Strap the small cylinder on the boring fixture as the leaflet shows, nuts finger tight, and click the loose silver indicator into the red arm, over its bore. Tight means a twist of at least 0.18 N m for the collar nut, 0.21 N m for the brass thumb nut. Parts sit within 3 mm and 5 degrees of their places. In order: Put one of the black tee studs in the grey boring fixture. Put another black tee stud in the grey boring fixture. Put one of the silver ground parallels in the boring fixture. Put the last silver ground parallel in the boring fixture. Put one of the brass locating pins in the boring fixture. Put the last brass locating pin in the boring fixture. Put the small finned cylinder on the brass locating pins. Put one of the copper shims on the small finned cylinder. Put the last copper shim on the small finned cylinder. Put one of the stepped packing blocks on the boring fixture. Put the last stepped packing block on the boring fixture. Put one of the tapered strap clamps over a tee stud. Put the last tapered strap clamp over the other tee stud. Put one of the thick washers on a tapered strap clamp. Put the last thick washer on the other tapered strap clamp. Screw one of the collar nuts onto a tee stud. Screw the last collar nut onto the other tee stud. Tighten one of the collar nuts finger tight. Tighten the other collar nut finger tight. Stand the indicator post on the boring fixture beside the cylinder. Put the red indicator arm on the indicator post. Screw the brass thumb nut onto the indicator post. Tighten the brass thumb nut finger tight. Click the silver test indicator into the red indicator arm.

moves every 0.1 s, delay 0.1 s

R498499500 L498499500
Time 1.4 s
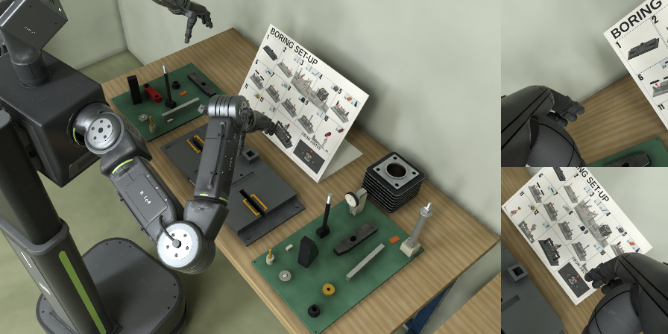C550 R505729461500600500561500579080t513490603i518589604m503590605r489590602l476588586e473716376 L465723564500600500439500421081t513510603i518411604m503410605r489410602l476412586e377668562

B498496497
B494487489
B488474478
B481462467
R503501493 B476453459
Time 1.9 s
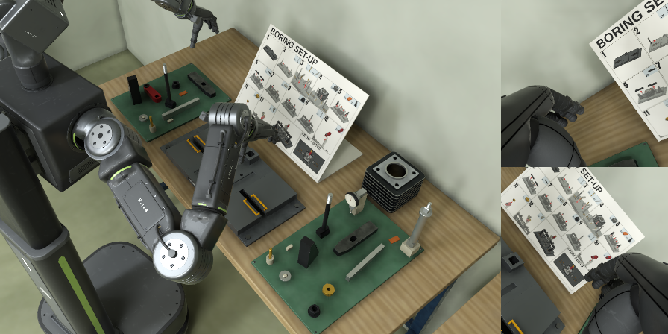C550 R509729446500600499565500576080t513490603i518589604m503590605r489590602l476588586e473716362 L475723552500600499435500424081t513510603i518411604m503410605r489410602l476412586e387667552

B473448454
B473446453
B474448455
B477453460
B481462467
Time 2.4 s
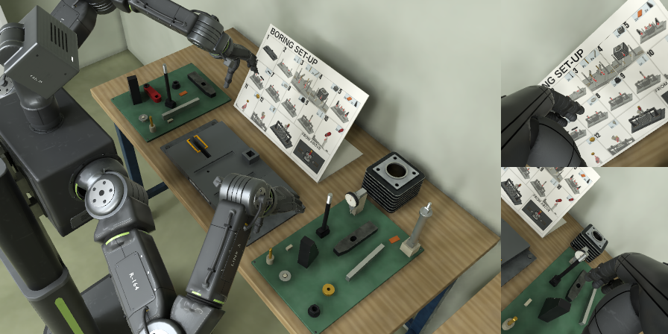C550 R518729396500600500576500565080t513490603i518589604m503590605r489590602l476588586e469716321 L502723506500600500424500435081t513510603i518411604m503410605r489410602l476412586e414668523

B487474477
B494487488
hold
hold
hold
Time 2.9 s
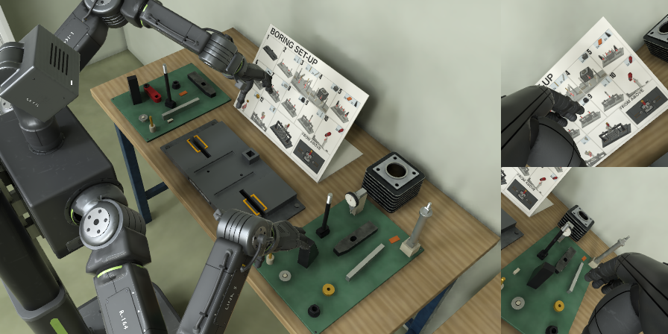C550 R519729384500600500579500561080t513490603i518589604m503590605r489590602l476588586e467716310 L507723495500600500421500439081t513510603i518411604m503410605r489410602l476412586e420668514

L500499496
hold
hold
hold
hold
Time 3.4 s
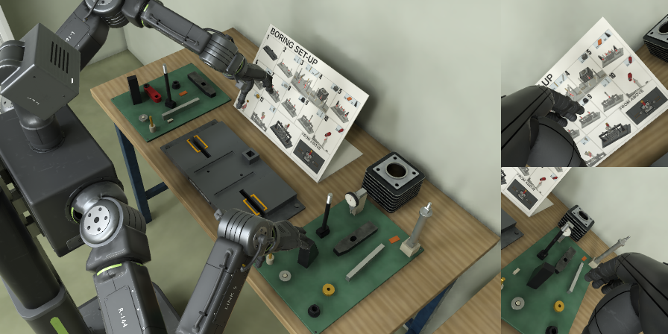C550 R519729383500600500579500561080t513490603i518589604m503590605r489590602l476588586e467716310 L507723493500600500421500439081t513510603i518411604m503410605r489410602l476412586e421668514

hold
Lr500504501
Li501500500m501500500r500524499l501513505
Li502500500r501551481l504539502
L498499500m502500500r502550460l506553481
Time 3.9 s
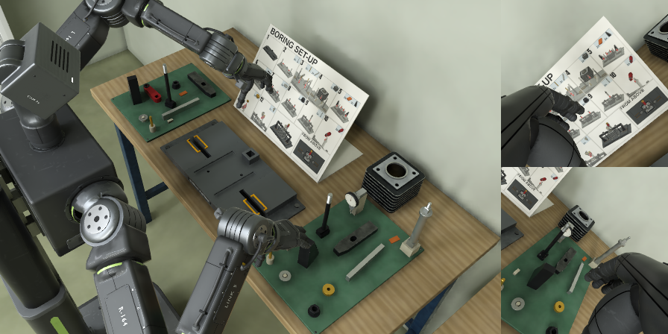C550 R519729383500600500579500561080t513490603i518589604m503590605r489590602l476588586e467716310 L507723494500600500421500439081t513510603i519411604m504410605r489436600l478427591e421668514

Lr503530456l504541462
Ll503517464
Ll501502482
Lr500499497
Lr500500499l501500498
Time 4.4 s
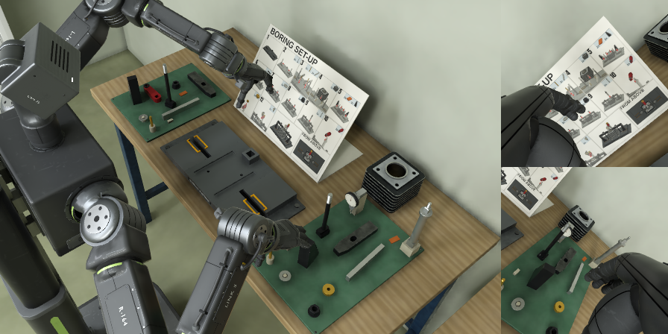C550 R519729384500600500579500561080t513490603i518589604m503590605r489590602l476588586e467716310 L507723494500600500421500439081t513511603i520411604m505410605r492466556l482468552e421668514

Rr500496501 Lr500500499
Ri501500500m501500500r500476499l501487505
Ri502500500r501449481l504461502 Ll500500499
Rm502500500r502450459l506447481
Rr503470456l505459462
Rl503483464
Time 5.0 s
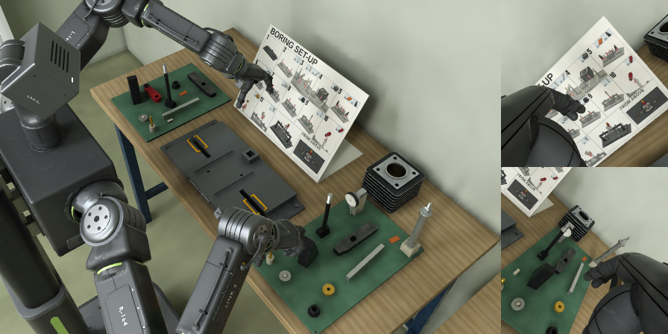C550 R519729384500600500579500561080t513490603i520589604m505590605r492534567l482534571e467716310 L507723494500600500421500439081t513511603i520411604m505410605r492466556l482468551e421668514

Rl501498482
Rr500501497
R499497500t500504501i500493501m500496500r500500498l500501497 L496500502500501500500t500496501i500507501m500504500
R499493500t500510501i500487501m500490500r500500499l500501497e501493499 L491500505501502500500t500490501i500513501m500510500
R498490500t500511501i500486501m500488500e502491500 L481500512502505500500t500489501i500514501m500512500
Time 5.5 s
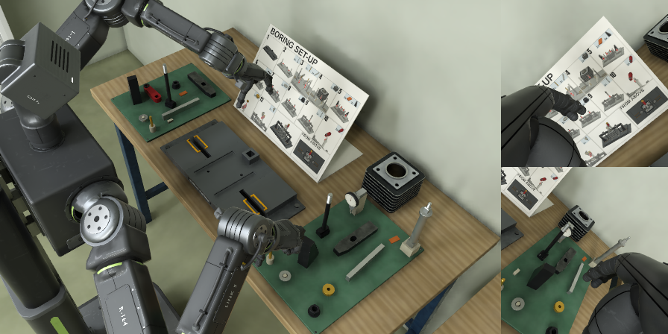C550 R519728383500600500579500561077t513494604i520582605m505586605r492534555l482533551e467716310 L506723494500600500421500439078t513507604i520418605m505415605r492466556l482468551e420668515

Rt500513500i500489500m500488500 L467501521504508501500t500487500i500512500m500512500
Rt500512500i500489500m500488500 L453501529505512501500t500488500i500511500m500512500
Rt500512500i500489500m500488500 L444502535506514501500t500488500i500511500m500512500
Rt500512500i500491500m500488500 L439502538506515501500t500488500i500505500m500512500e435504535
R499499500t500505500m500495500 L438503539507515501500t500495500i500505500m500505500e431508532
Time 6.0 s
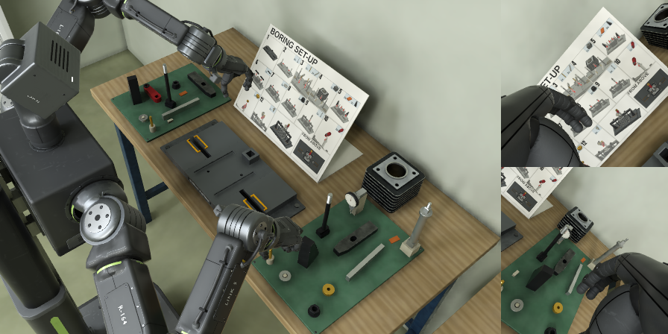C550 R519727384500600500579500561041t513512605i520564606m505566605r492534555l482533550e467714310 L490723505500600507413503452041t513488605i520435606m505434605r492466556l482468551e403668526

Rt500503500m500495500 L437503539507516501500t500497500m500505500e427512528
Ri500498500m500499500 L437503539507516501500i500502500m500501500e424518524
Rt500510499i500494499m500494499r500500499l500500499 L436503539507516500500t501488498i500506499m500507498r500500499l500499498e420524520
Rt500502500i501500500m500499500r500501500l501500500 L436503540507515500500t500498500i500501500m500501500r499500500l500499499e418530515
Ri500501500r500500501 L436503539507515500500r500500501e417537509
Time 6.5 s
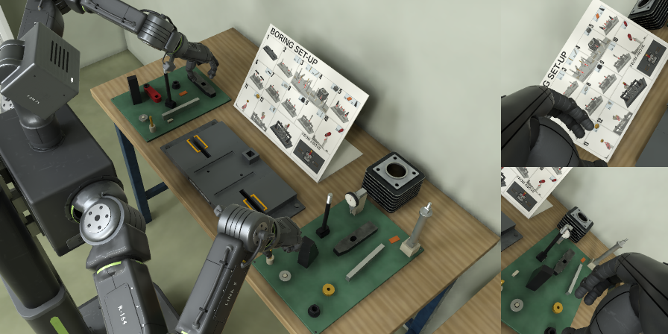C550 R519727384500600500579500561027t513520604i520559605m505560605r492534555l482533550e467714310 L467725520502599516405507471026t513479604i520441605m505441604r492466555l482467550e373674535

Rr500500501l500500501 L436503540507515500500r500500501e418543502
L437503539507516499500
L437503539507516499500
L437503540507516498500
L436504540507515498500
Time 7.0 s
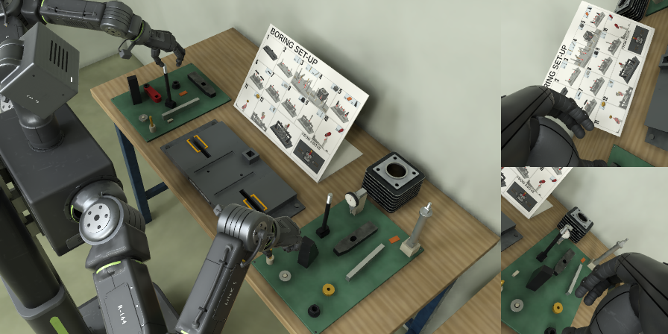C550 R519726384500600500579500561032t513517605i520561605m505562605r492534556l482533550e467714310 L443726535508597524401510492032t513483605i520439606m505439605r492466556l482467550e342694533

L437504540506515498500
L438503539506515498500
L443503535506514498500e465549470
L454502528505511498500
L467502520
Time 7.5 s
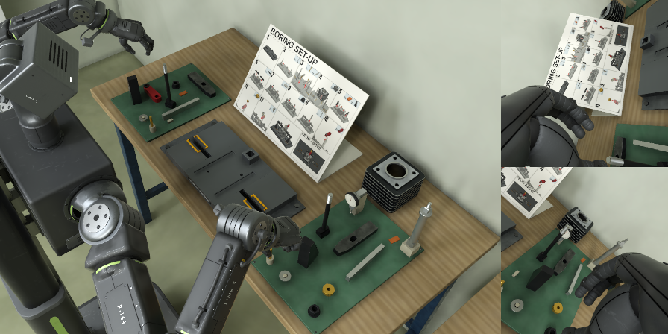C550 R519726384500600500579500561032t513517605i520561605m505562605r492534556l482533550e467714310 L421727549517594529402514512032t513483605i520439606m505439605r492466556l482467550e325714522

L481501511502504500500
L491500505501502500500
hold
hold
hold
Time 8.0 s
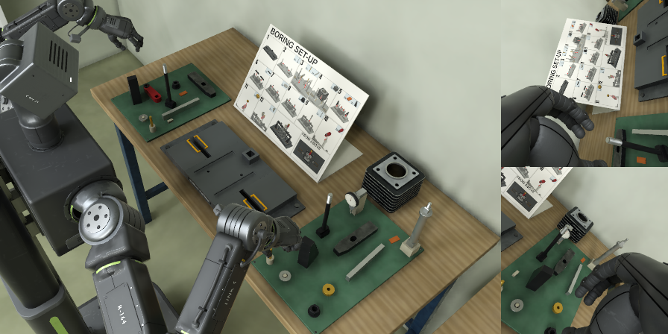C550 R519726384500600500579500561032t513517605i520561605m505562605r492534556l482533550e467714310 L416727552518594530402514516032t513483605i520439606m505439605r492466556l482467550e323718519

L499500500
hold
hold
R499499499
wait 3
R499500500
R499501502501498500500
R499501506502497500500
R500502509502495500500e506505503
R500502513503493500500e510507506
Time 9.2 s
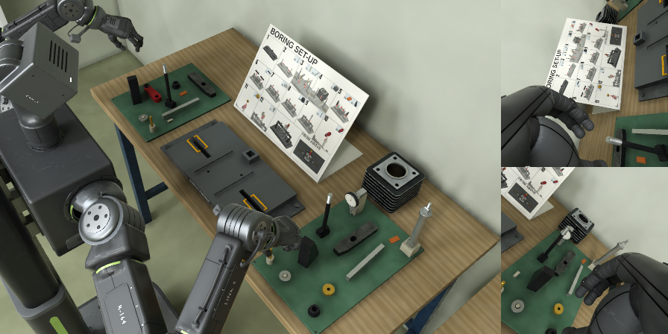C550 R519727385500600501578500563032t513517605i520561605m505562605r492534556l482533550e468715310 L416727552518594530402514516032t513483605i520439606m505439605r492466556l482467550e323718519

R500503517503491500500e513510507
R499503521504489500500e516510510
R499503525504487500500e518511510
R498502528504486499500e520510512
R498501531504484499500e523508514
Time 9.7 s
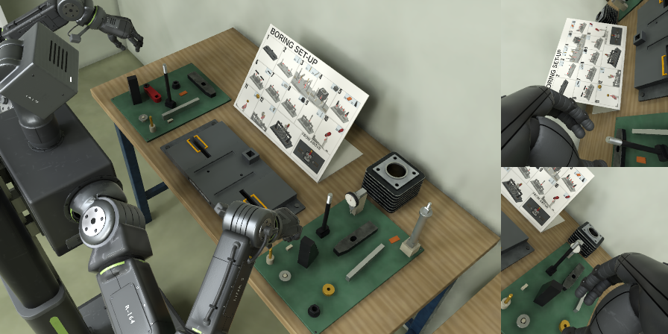C550 R519728392499600505569497572032t513517605i520561605m505562605r492534556l482533550e474718314 L416727552518594530402514516032t513483605i520439606m505439605r492466556l482467550e323717519

R497500532503483498500e524506515
R497499533503481497500e524504515
R496497534502481496500e526501517
R496496534501480495500e526497517
R495495533500480494500e526493518
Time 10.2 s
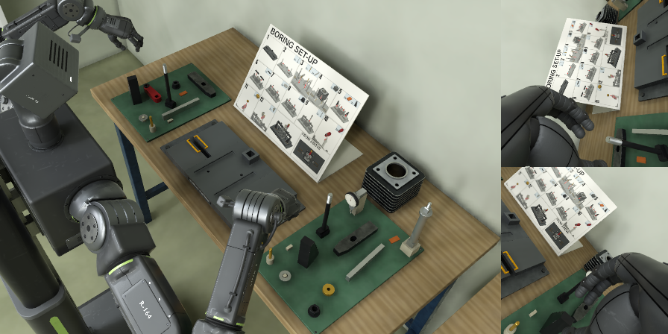C550 R518728405501600508550493586032t513517605i520561605m505562605r492534556l482533550e484719320 L416727552518594530402514516032t513483605i520439606m505439605r492466556l482467550e323717519

R496494530499481492500e524489517
R497494526498482491500e521486515
R499494522497483491500e518483512
R501494517496484491500e515480510
R503494512495486490500e511479506
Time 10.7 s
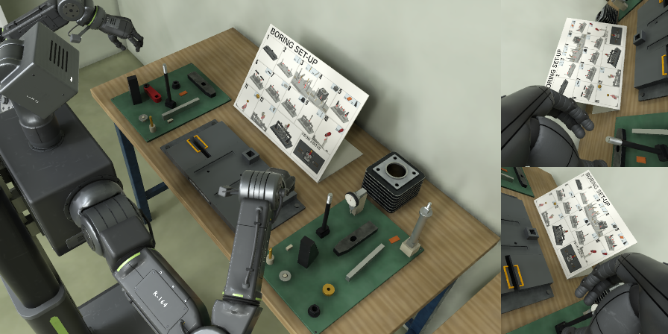C550 R517726416509599506526492596032t513517605i520561605m505562605r492534556l482533550e492713325 L416727552518594530402514516032t513483605i520439606m505439605r492466556l482467550e323717519

R506494506495488490500e507478503
R509494501495490490500e503477501 Le499500500
R511495496495492491500e498479497
R513495491496494491500
R515496486496496492500e490481491
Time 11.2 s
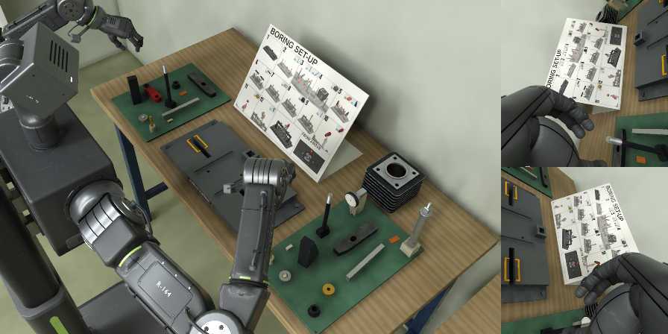C550 R520724418521598501511496599032t513517605i520561605m505562605r492534556l482533550e493705326 L416727552518594530402514516032t513483605i520439606m505439605r492466556l482467550e323717519

R516497482497498492500e487479488
R516497479498499493500e485483487
R516498478500500494500e484490486
R515499477e485502487 Le500499499
R514501477502501497500e486507487
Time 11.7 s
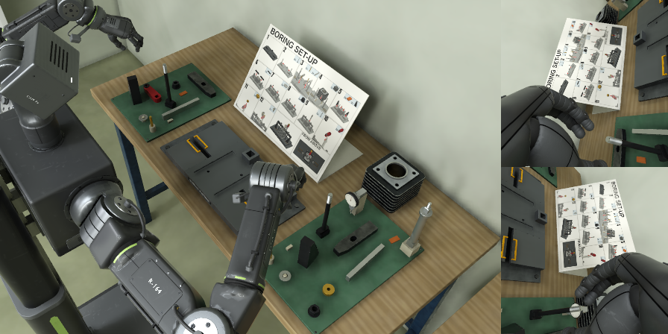C550 R527723412530595499507498600032t513517605i520561605m505562605r492534556l482533550e487699321 L416727552518594530402514516032t513483605i520439606m505439605r492466556l482467550e323718519

R513503478503501497500e487510488
R511505480503501498500e487511489
R510505482504501498500e488512490
R508505485504501499500e489514492 Le500501500
R507506487504501499500e489513493
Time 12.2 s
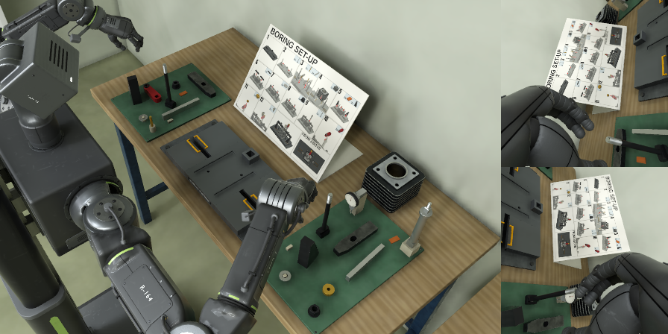C550 R532724404533594503509494599032t513517605i520561605m505562605r492534556l482533550e482703317 L416727552518594530402514516032t513483605i520439606m505439605r492466556l482467550e323718519

R505506490505500499500e492513495 Le501501500
R504506492e492513495
R503505494504500500500e494512497
R502504496503500500500e496510498
R501503497503500500500e497508499
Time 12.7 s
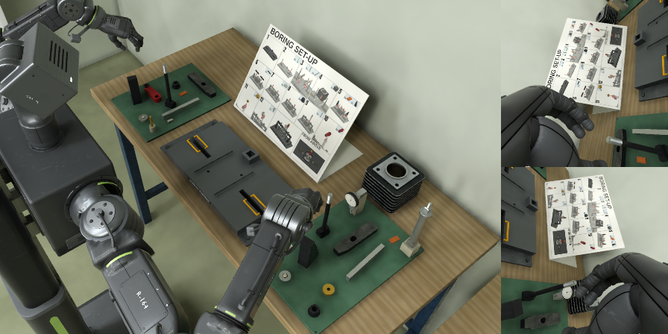C550 R534726401534594508509489599032t513517605i520561605m505562605r492534556l482533550e479708315 L416727552518594530402514516032t513483605i520439606m505439605r492466556l482467550e323718519

R500502498e498506499
hold
R500501499501500500500
hold
hold
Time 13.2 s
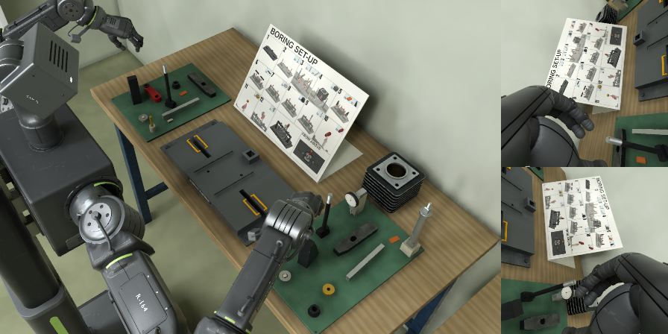C550 R535727400534594510509486599032t513517605i520561605m505562605r492534556l482533550e479709315 L416727552518594530402514516032t513483605i520439606m505439605r492466556l482467550e323718519

hold
R501504503500505502500 L504502504498498501500
R504510507501511505500 L510506510495496501500
R508520515502522509500 L519512519490492502500
R513529521503531513500 L526517527486488502500
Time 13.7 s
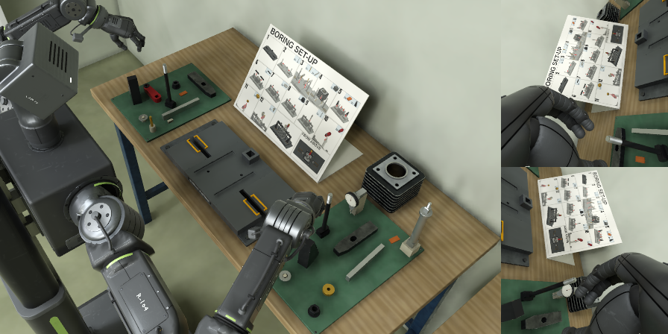C550 R536731403529595507523486596032t513517605i520561605m505562605r492534556l482533550e480708316 L420730555516596525401514510032t513483605i520439606m505439605r492466556l482467550e325715522

R516535525505538515500 L530522531484486502500
R517539527507541516500 L530525532483484501500
R518540527510543515500 L527529529483484500500
R517540527512544514500 L522533525482484499500
R517540527514544512500 L516539519482484498500
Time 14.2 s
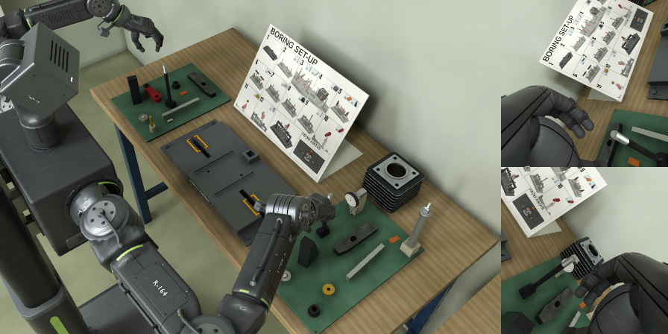C550 R542745412512599505568488573032t513517605i520561605m505562605r492534556l482533550e491705324 L429739565511599506401512490032t513483605i520439606m505438605r492466556l482467550e335703530

R517541526515544511500 L510544514482483497500
R517541526517544509500e531499534 L505549509482483496500
R516541526518544507500e532500538 L501552505483483496500e508506506
R515541526518544504500 L499554503483483495500e507509505
R515539524518542502500e521504531 L498553501484484494500e507513504
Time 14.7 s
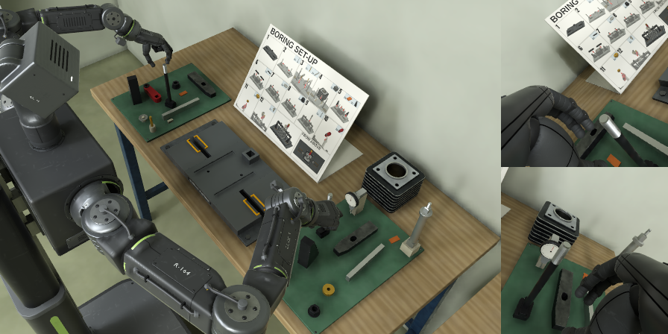C550 R548761423506598521597490521032t513517605i520561605m505562605r492534556l482533550e502704337 L432757569516598485407511466032t513483605i520439606m505438605r492466556l482467550e340702533

R512533521515536500500 L498545501486486494500
R509525516512528499500 L497535501489489495500
R505515510 L498521500
R502507504504509499500
hold
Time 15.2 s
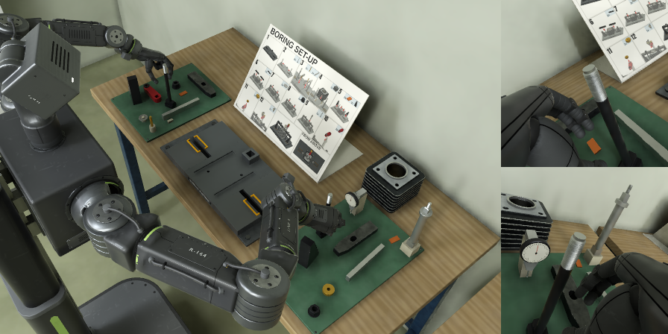C550 R552770429515594532598490484032t513517605i520561605m505562605r492534556l482533550e509708348 L432770569525593474413510452032t513483605i520439606m505438605r492466556l482467550e342705534

hold
hold
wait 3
L499499498
L499498497
hold
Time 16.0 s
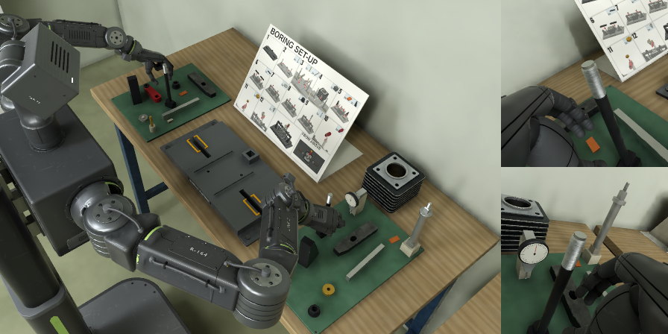C550 R552770429515593532598490483032t513517605i520561605m505562605r492534556l482533550e509708348 L432771569525593475413510452032t513483605i520439606m505438605r492466556l482467550e341705533

hold
hold
hold
R500506501
R500513503500501500500
R500522506
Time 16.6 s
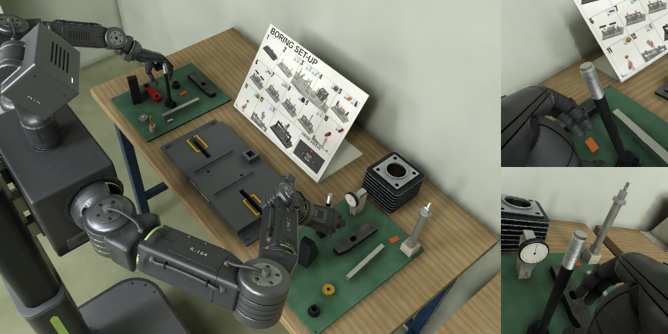C550 R552772430515593532598490483032t513517605i520561605m505562605r492534556l482533550e509708349 L432770568525593475413510452032t513483605i520439606m505438605r492466556l482467550e341705533

R501528508500502500500
R501528510
R501524511t500504500i500497500m500497500
R502517512t500506500i500495500m500495500
R502512512i500495500m500495500
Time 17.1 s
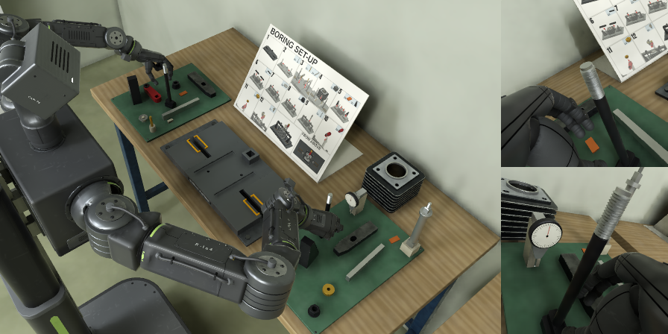C550 R553781434516594532598490481027t513519605i520559605m505559605r492534556l482533550e512713356 L432770568525593475413510452032t513483605i520439606m505438605r492466556l482467550e341705533

R501506509t500505500i500495500m500495500
Rt500505500i500495500m500495500
Ri500495500m500495500
Rt500505500i500494500m500495500
Rt500505500i500494500m500495500
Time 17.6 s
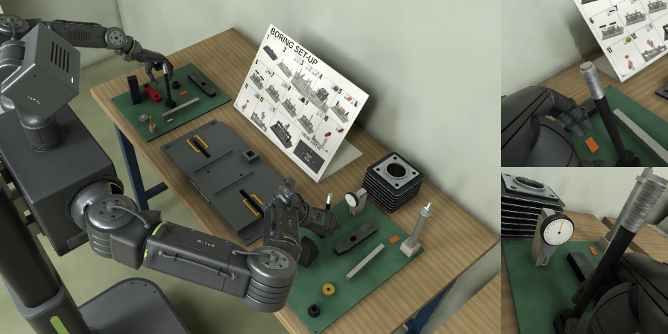C550 R553783436516594532598490481012t513526605i520551606m505552605r492534556l482533550e512714358 L432770568525593475413510452032t513483605i520439606m505438605r492466556l482467550e341705533

Rt500505500i500494500m500495500
Ri500494500m500494500
Rt500500499i500499500m500494500
Rt500505499i499497499m500498499r500500499
Rt501510497i499495498m500497498r500500498l501500498
Rt501512497i499495498r500500497
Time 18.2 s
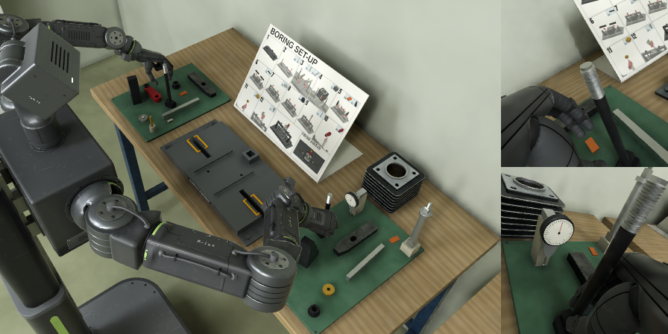C550 R553783436516594532598490481005t513529605i520547606m506547606r492534555l482533550e512714358 L432770568525593474413510452032t513483605i520439606m505438605r492466556l482467550e341705533

Rm499497498
R500496499r500500498l500500498
R500491499m499496497r500500498 L500499499
R500483499i499495498r500500498l501500498
R500476499t501511496i499494498m500494497r500500498l501500498
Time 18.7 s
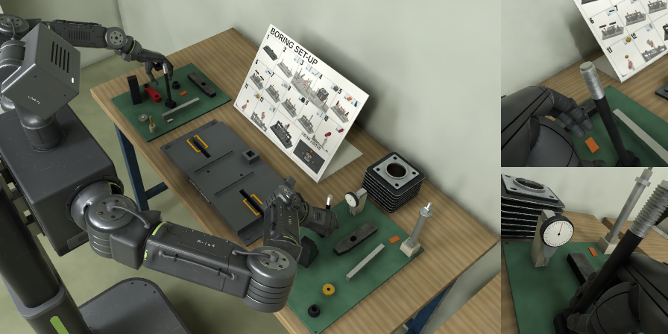C550 R554781436516594532598490481004t513530605i520546606m504547605r492534552l482533547e512713358 L432770568525593474413510452032t513483605i520439606m505438605r492466556l482467550e341705533

R499476499r500500498
R499479499t501512496r500500498l500500498e500490499
R499486499r500500498l500500498
Rr500501498
hold
